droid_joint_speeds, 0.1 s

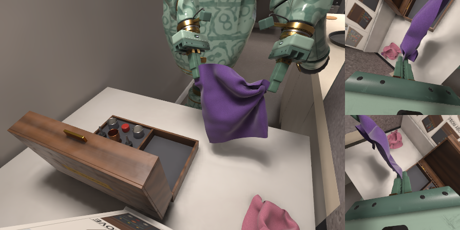R joints 129 1 -130 119 60 -48 95, 430 54 299, 58 35 -74, 78 -52 36, 2. L joints 29 33 -7 128 97 -137 3, 455 258 302, 52 -20 -83, -85 -20 -49, 2. Torso joints 458. Base. Camera 945 164 584, -72 -27 -64, -32 95 -5

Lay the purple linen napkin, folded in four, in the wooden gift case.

[0.01, -0.01, 0.01, 0.01, 0.01, -0.01, 0.01, 1.00, -0.01, 0.01, 0.01, 0.02, 0.01, 0.00, 0.00, 1.00, 0.000, -0.110, -0.102, 0.00]
